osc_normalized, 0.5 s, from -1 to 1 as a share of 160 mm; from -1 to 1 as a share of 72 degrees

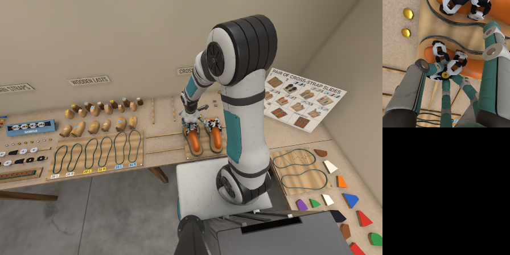R 450 112 108, 0 -2 -100, -79 61 -1, 26, tips 0 -21 147, 98 -32 141, 12 17 146, -12 17 147, -98 -32 140. Base. Camera 7 178 862, 49 -7 -87, -15 -99 0

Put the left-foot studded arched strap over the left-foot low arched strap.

[-0.002, 0.002, -0.035, 0.000, 0.000, 0.000, 0.86, 0.000, 0.000, 0.000, 0.000, 0.000, 0.000, 0.008, 0.001, 0.007, -0.008, -0.001, 0.003, 0.000, 0.000, 0.000, 0.000, 0.000, 0.000]
